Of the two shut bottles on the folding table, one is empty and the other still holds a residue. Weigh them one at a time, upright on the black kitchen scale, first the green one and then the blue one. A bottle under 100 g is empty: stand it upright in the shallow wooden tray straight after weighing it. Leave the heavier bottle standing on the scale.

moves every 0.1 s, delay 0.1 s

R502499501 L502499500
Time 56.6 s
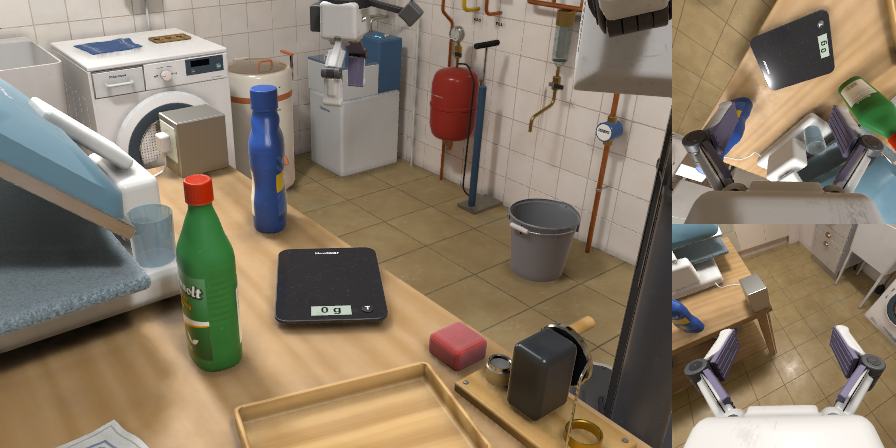C527 R521534667412545489487498599096e625453666 L503567488500600500469500405096e566480453

L499499498499503500500
L496498494497507499500
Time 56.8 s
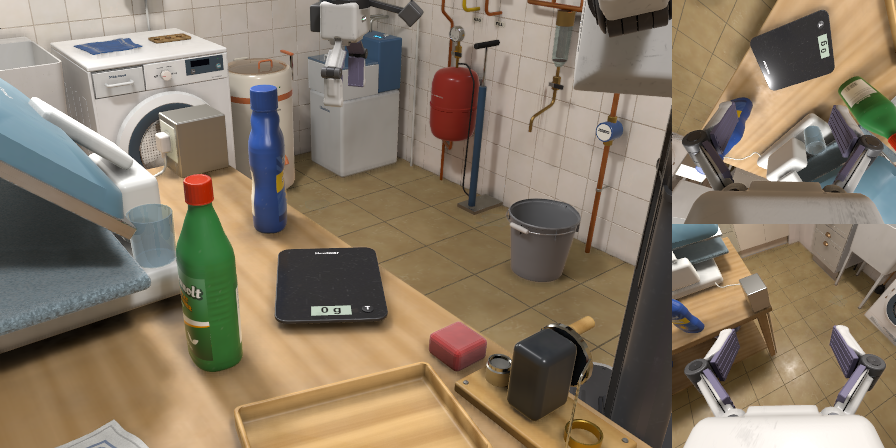C527 R521534667412545489486498599096e625453666 L503567488500600500468500405096e566480453

L490497488495514498500
L484497482492521498500
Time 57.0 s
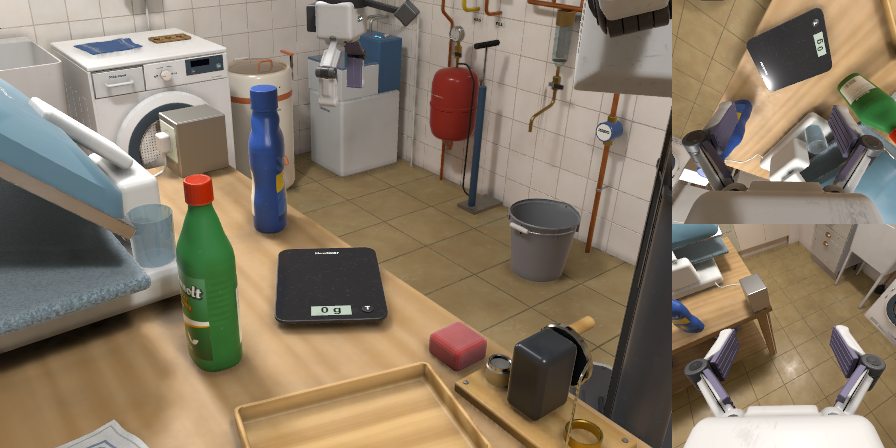C527 R521534667412545489487498599096e625453666 L501567485502600496459497409096e564479455

L479498477490526497500
L477498475489528497500
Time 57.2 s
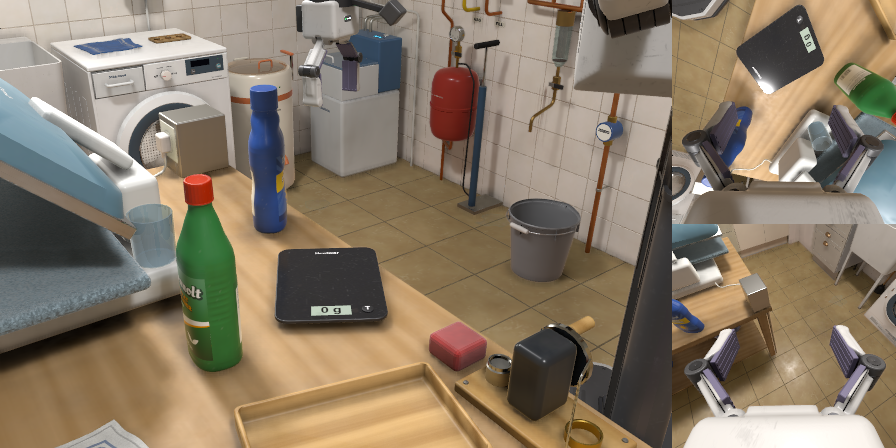C527 R521534667412546489487498599096e625453666 L496567480503599490443493418096e561478459

L476498474488529497500
R502500500 L476498473488530497500
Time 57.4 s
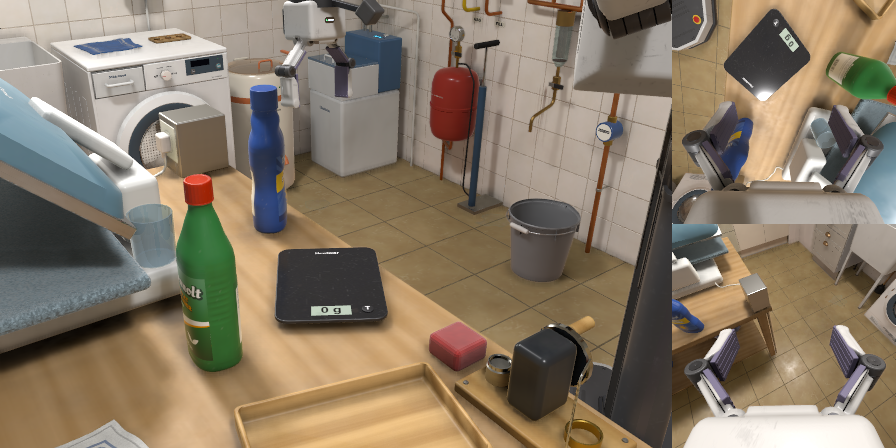C527 R521534667412546489487498599096e625453666 L491567475502598482427489432096e557479462

L476499473488530497500
L476500474488529497500
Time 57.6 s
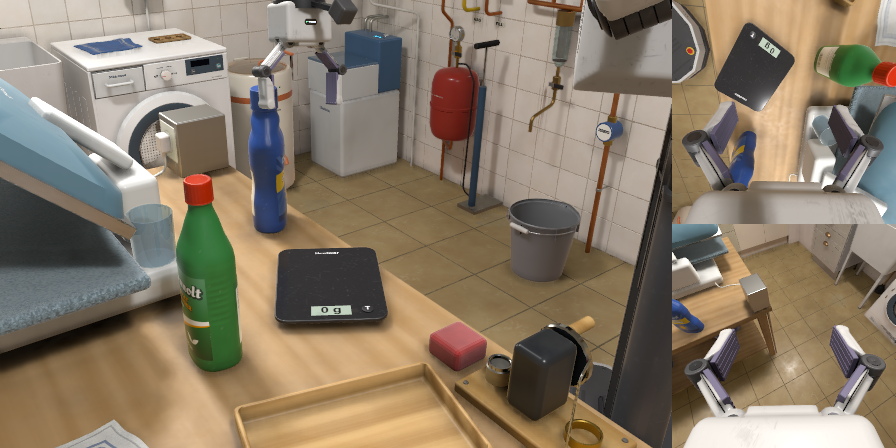C527 R521534667412546489487498599096e625453666 L486567469500596474414486450096e554480464

L475500474488530497500
L475501474488530497500
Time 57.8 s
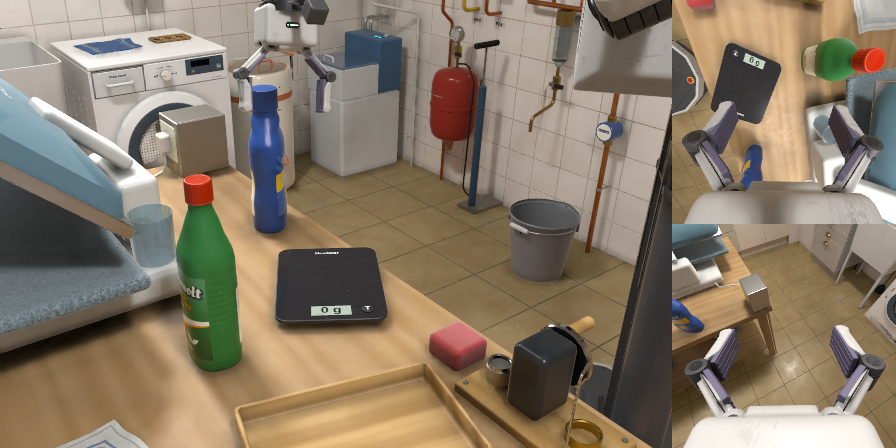C527 R521534667412546489487498599096e625453666 L482567465497595468407486465096e553480465

L476502474488530497500
L476502474488530497500
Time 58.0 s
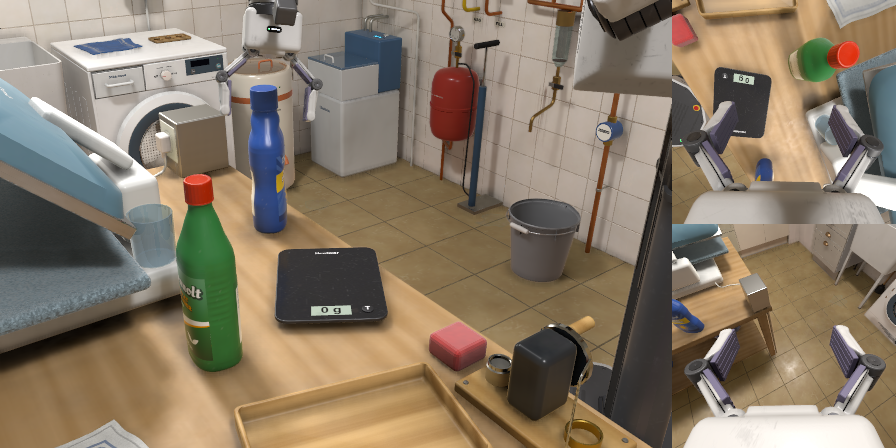C527 R521534667412546489487498599096e625453666 L476568460493592462402487487096e551482466

L476503474488530497500
L476503474488530497500
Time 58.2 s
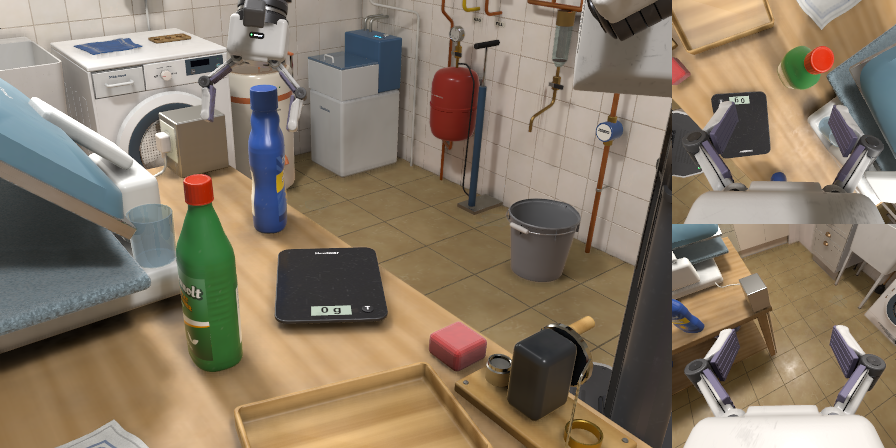C527 R521534667412546489487498599096e625453666 L471568454487589457401489509096e549484466

L477503476489528498500
L480504480491524498500
